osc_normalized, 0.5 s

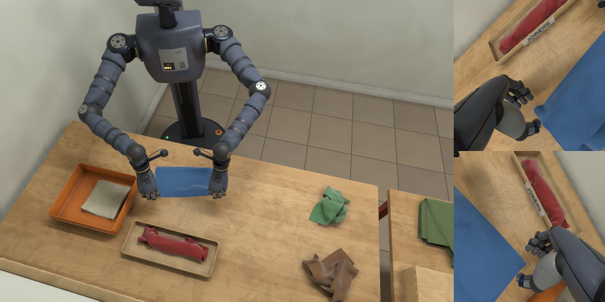R 629 -132 81, -27 -3 -96, 95 16 -27, 44, tips 15 17 124, 21 76 125, 4 76 125, -12 76 122, -28 77 109. L 656 134 82, -25 8 -96, -90 36 26, 38, tips 15 -22 124, 21 -75 125, 4 -75 125, -12 -72 121, -27 -75 110. Base. Camera 1196 131 1219, -53 5 -85, 11 99 -1

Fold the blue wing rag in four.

[-0.201, 0.032, 0.045, 0.040, -0.129, 0.553, 0.24, 0.001, 0.013, 0.000, 0.000, -0.005, 0.000, 0.000, -0.009, 0.000, 0.000, 0.000, 0.000, 0.000, 0.000, 0.000, -0.217, 0.014, 0.050, -0.059, -0.142, -0.515, 0.37, -0.002, -0.010, 0.003, 0.000, 0.010, 0.003, 0.000, 0.008, 0.001, 0.000, 0.000, 0.000, 0.000, 0.000, 0.000, 0.000, 0.000, 0.000]
